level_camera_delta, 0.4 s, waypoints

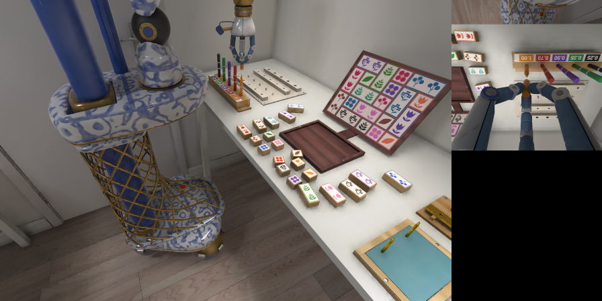R 57 320 896, 0 100 0, 8 0 100, 7, tips 0 -12 145, 9 5 145, -10 5 145. Base. Camera 1312, -1 65 76, 100 2 0

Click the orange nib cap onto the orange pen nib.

R500530500500500500537t500535471i460477455m540477456 B500500500
